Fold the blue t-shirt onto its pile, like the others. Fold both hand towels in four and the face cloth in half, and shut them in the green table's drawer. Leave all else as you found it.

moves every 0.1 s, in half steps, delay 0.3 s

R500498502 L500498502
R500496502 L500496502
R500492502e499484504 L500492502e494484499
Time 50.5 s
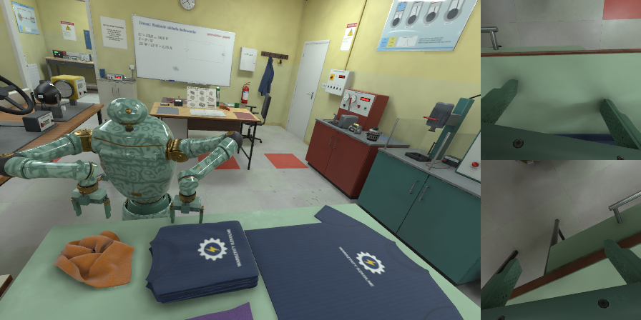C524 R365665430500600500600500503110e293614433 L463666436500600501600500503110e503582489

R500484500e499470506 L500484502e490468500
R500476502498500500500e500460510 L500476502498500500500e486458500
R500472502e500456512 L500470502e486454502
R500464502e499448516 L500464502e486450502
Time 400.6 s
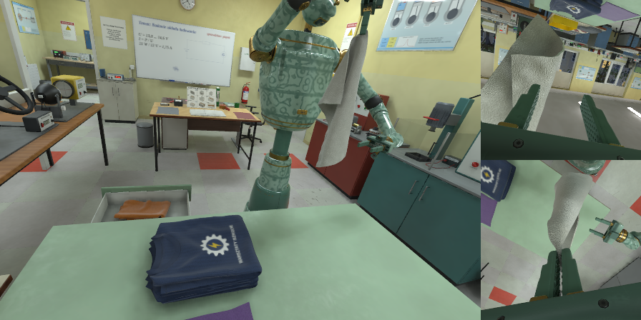C524 R612460485504598483549513586005e546436483 L656568485413509452548500412055e700526574

hold
hold
hold
hold
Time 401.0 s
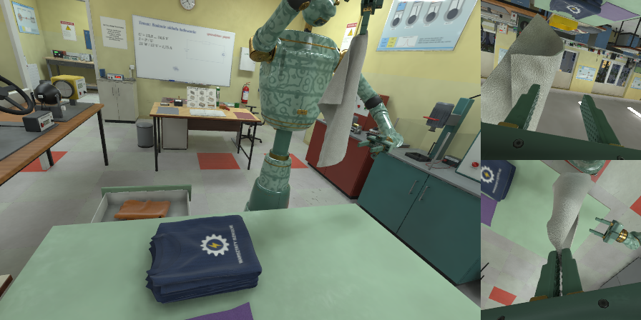C524 R612460485504598483549513586005e546436483 L656568485413509452548500412055e700526574

hold
hold
hold
hold
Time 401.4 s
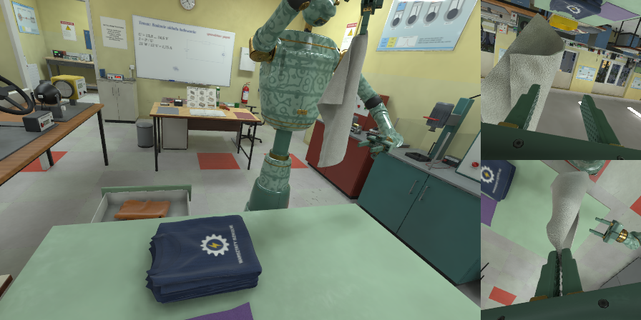C524 R612460485504598483549513586005e546436483 L656568485413509452548500412055e700526574

hold
hold
hold
hold
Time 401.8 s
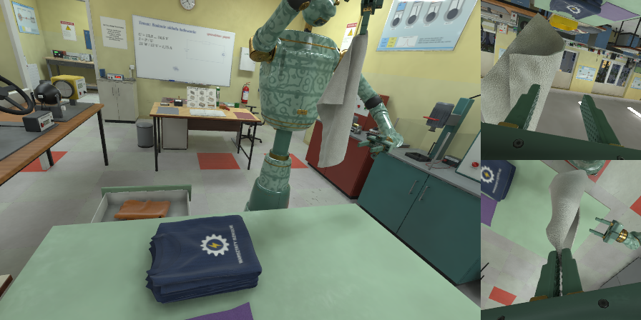C524 R612460485504598483549513586005e546436483 L656568485413509452548500412055e700526574

hold
hold
hold
hold
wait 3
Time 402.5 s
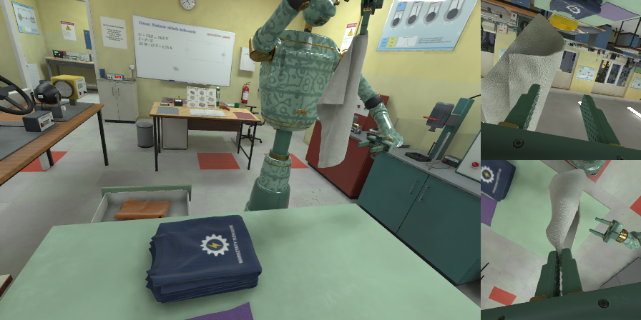C524 R612460485504598483549513586005e546436483 L656568485413509452548500412055e700526574

hold
hold
hold
hold
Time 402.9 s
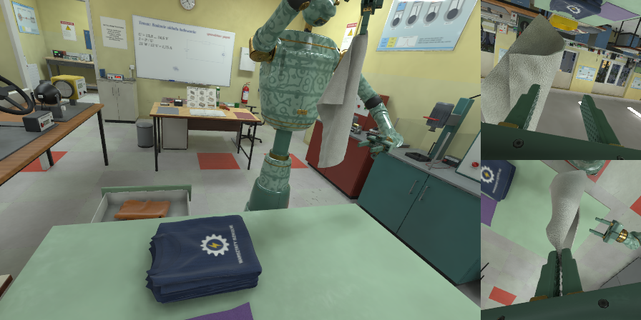C524 R612460485504598483549513586005e546436483 L656568485413509452548500412055e700526574

hold
hold
hold
hold
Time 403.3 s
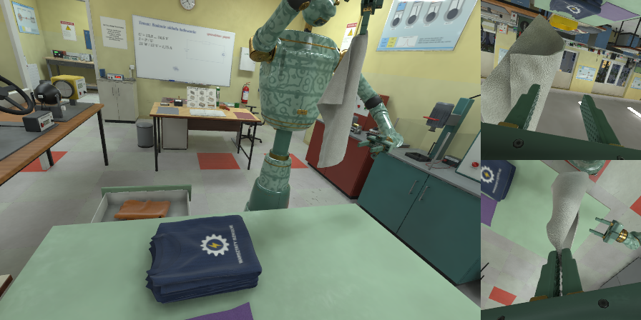C524 R612460485504598483549513586005e546436483 L656568485413509452548500412055e700526574

hold
hold
hold
hold
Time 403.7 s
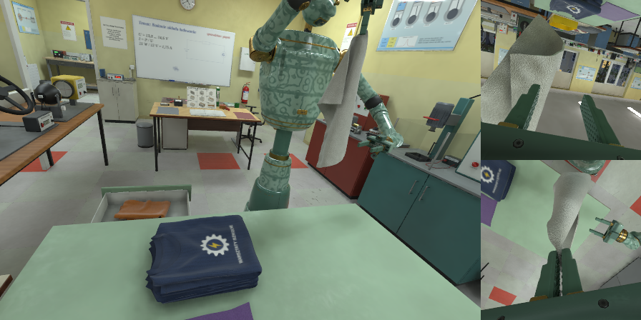C524 R612460485504598483549513586005e546436483 L656568485413509452548500412055e700526574

hold
hold
R499498496500504500500 L496498497500496500500
R500498490500506498500 L490498496500492500500
R498498486500510498500 L485500493500488500500
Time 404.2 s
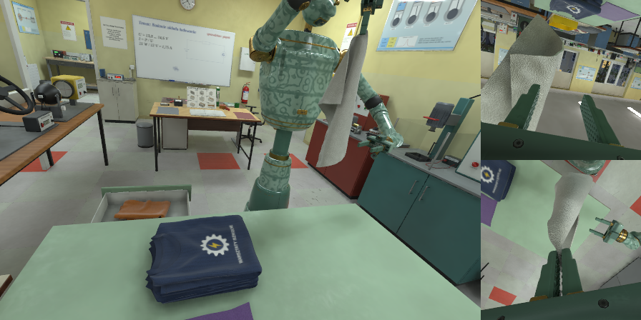C524 R612460485504598483549513586005e546436483 L656568485413509452548500412055e700526574

R499500482500512498500 L481500491500484500500
R500500478500514498500 L482498489498482500500
R500500478501514496500 L481500491498482500500
R498498477501514496500 L481500491500482500500
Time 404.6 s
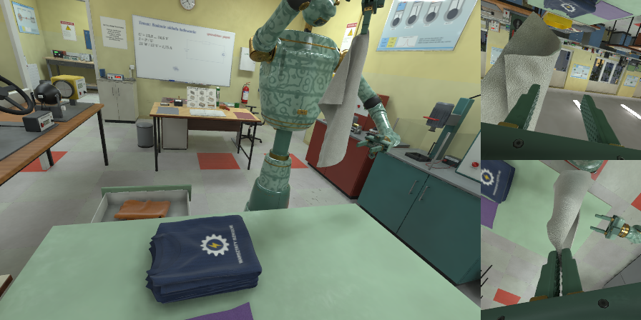C524 R612459482504598483553512584005e546437482 L654568484416509446554500416055e699526575

R498498477500514498500 L479500490500482500500
R498498477500516498500 L479498490500484500500
R499498480500514498500 L481498491500484500500
R500498478500514498500 L484498489500482500500
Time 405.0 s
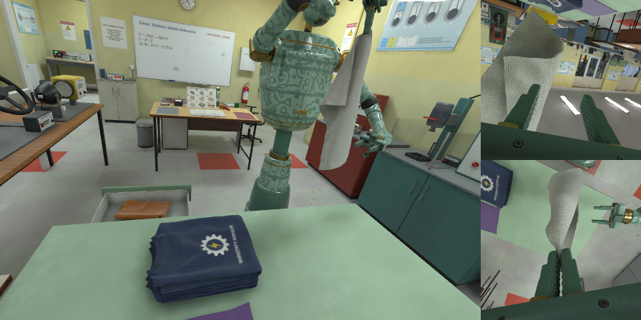C524 R612460477505598483562510578005e545437482 L650568482424509436564500423055e698528580

R500498478500514498500 L481500491500482500500
R500498478501514496500 L481500491500482500500
R500500478501514496500 L481500491500482500500
R500500478498514498500 L481498491500482500500
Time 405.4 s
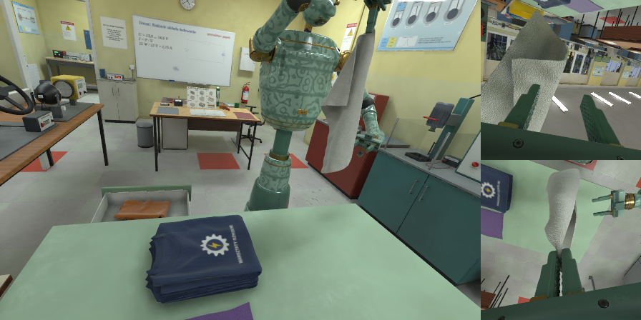C524 R612459472504599483570509571005e545437482 L646568479432509427573500432055e695531583

R499498480498514498500 L481498493500482500500
R499498480500514498500 L481500493500482500500
R497498479500514498500 L483500491500482500500
R498498477500514498500 L483498491500482500500
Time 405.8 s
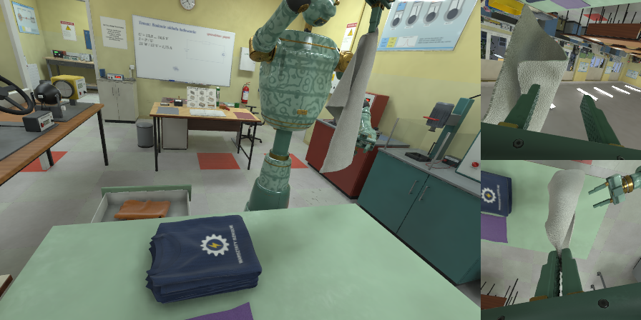C524 R612460467504598483577508564005e546438481 L642568477442509419582500442055e690535587

R500498478501514496500 L481500493500482500500
R500500478501514496500 L481500491498484500500
R500500478500514498500 L481500493500484500500
R500500478500514498500 L483498493500482500500
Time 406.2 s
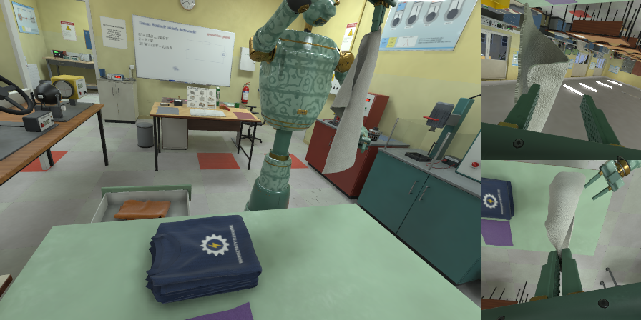C524 R612459463504598483583506555005e546438482 L638568475453509412588500453055e684540590

R499498480500514498500 L483500493500482500500
R499498480500514498500 L481500491500482500500
R500498478498514498500 L481498491500482500500
R500498478499514496500 L483500493500482500500
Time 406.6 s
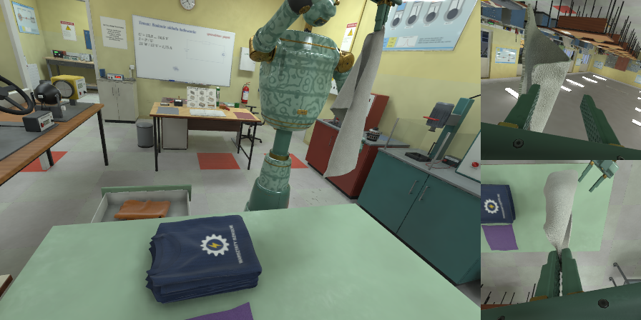C524 R612460458504599483588504546005e547439482 L635568474465509407593500464055e674546593

R500500478501514496500 L483500493500482500500
R500500478500514498500 L481500493500482500500
R499498480500514498500 L483498493500482500500
R499498484500512498500 L487500496500486500500
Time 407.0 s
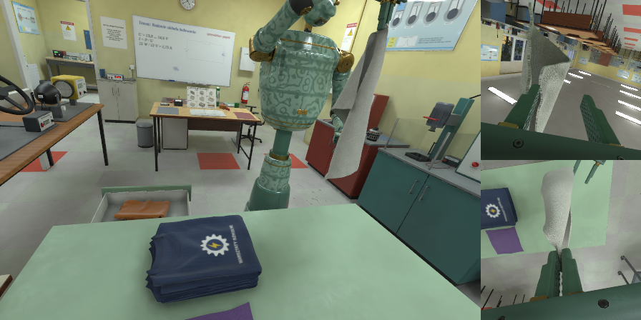C524 R612459453505598483593502537005e549439482 L631568472477509403597500477055e662551594

R500500488500508498500 L492500499500490500500
L496500499
L498500500500498500500
hold
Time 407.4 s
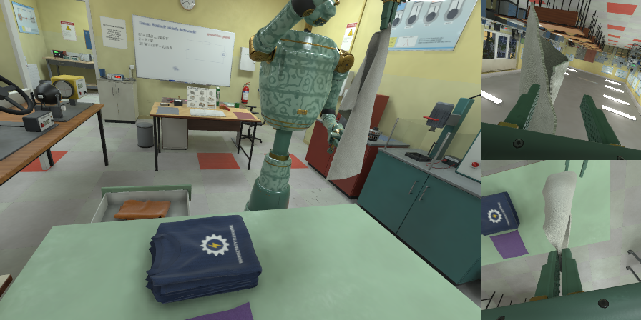C524 R612459449504599483596500528005e551440483 L628568470488509401599500488055e647554596

hold
hold
hold
hold
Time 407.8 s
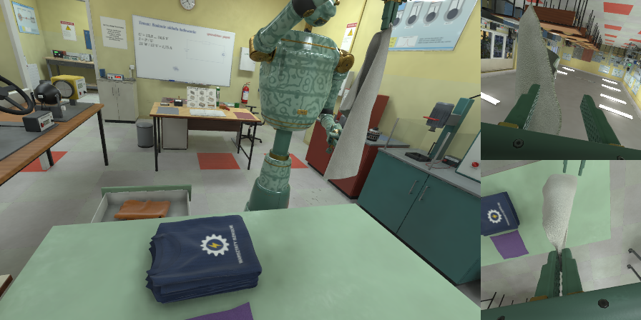C524 R612460448505598483596500528005e552440483 L627568470489509401599500489055e644554596

hold
hold
hold
hold
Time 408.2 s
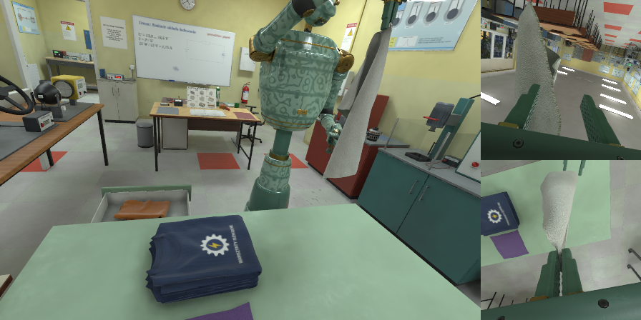C524 R612460448505598483596500528005e552440483 L627568470489509401599500489055e644554596

hold
hold
hold
hold
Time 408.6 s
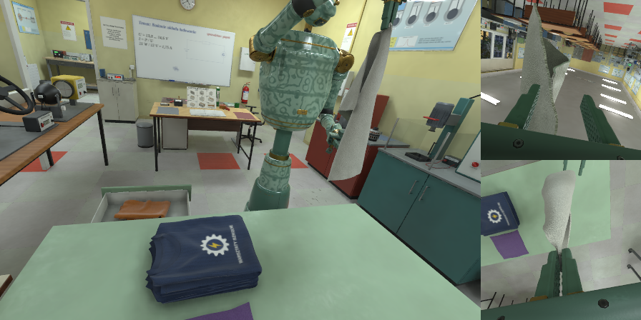C524 R612460448505598483596500528005e552440483 L627568470489509401599500489055e644554596

hold
hold
hold
hold
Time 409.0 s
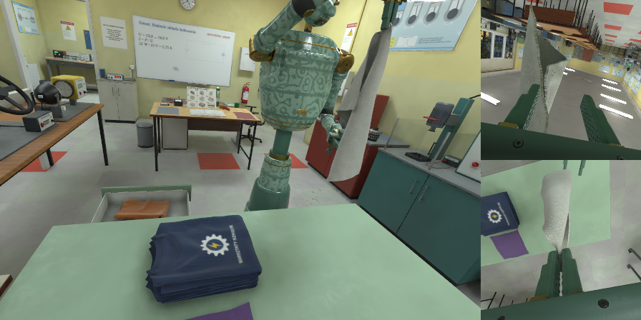C524 R612460448505598483596500528005e552440483 L627568470489509401599500489055e644554596

hold
hold
hold
hold
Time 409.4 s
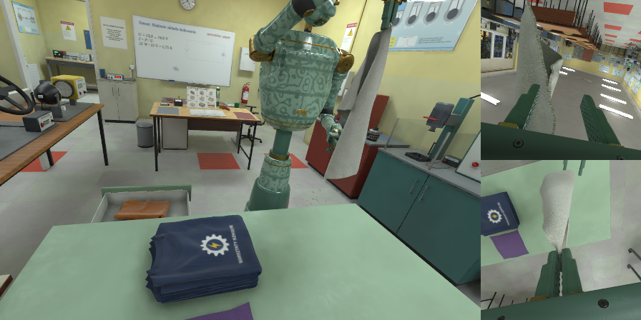C524 R612460448505598483596500528005e552440483 L627568470489509401599500489055e644554596

hold
hold
hold
hold
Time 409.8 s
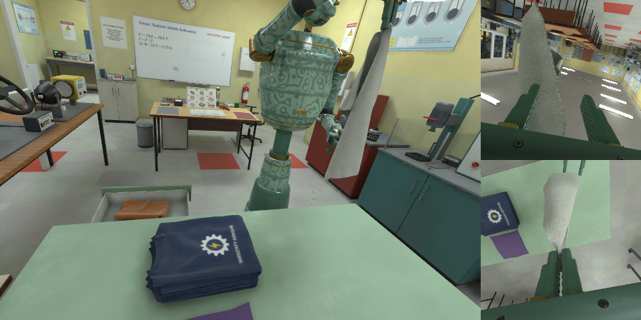C524 R612460448505598483596500528005e552440483 L627568470489509401599500489055e644554596

hold
hold
hold
hold
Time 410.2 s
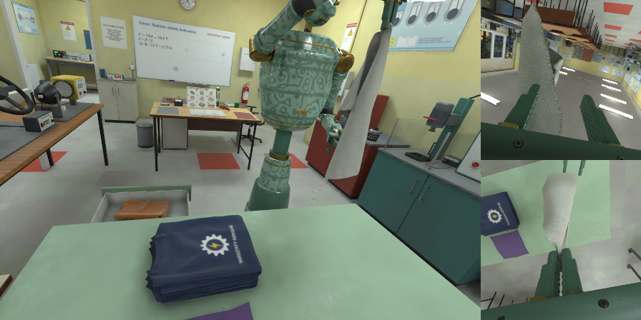C524 R612460448505598483596500528005e552440483 L627568470489509401599500489055e644554596

hold
hold
hold
hold
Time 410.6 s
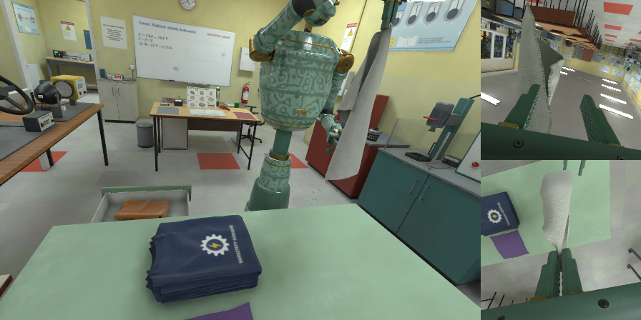C524 R612460448505598483596500528005e552440483 L627568470489509401599500489055e644554596

hold
hold
hold
hold
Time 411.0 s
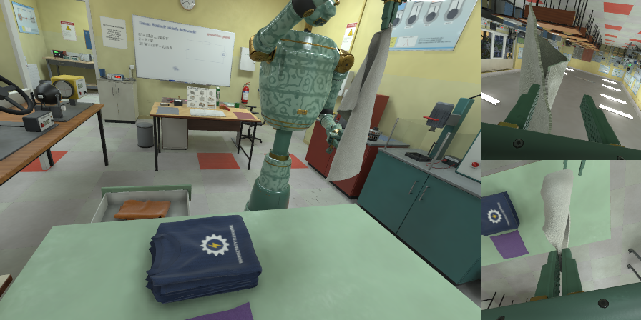C524 R612460448505598483596500528005e552440483 L627568470489509401599500489055e644554596

hold
hold
hold
hold
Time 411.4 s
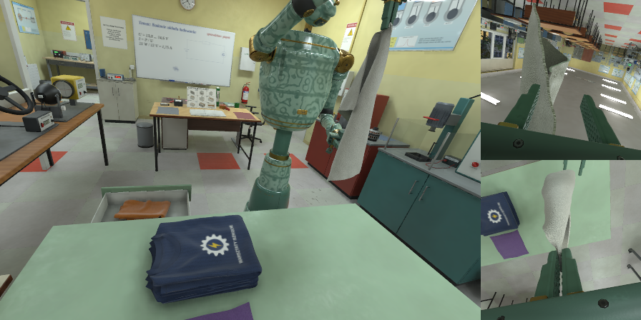C524 R612460448505598483596500528005e552440483 L627568470489509401599500489055e644554596

hold
hold
hold
hold
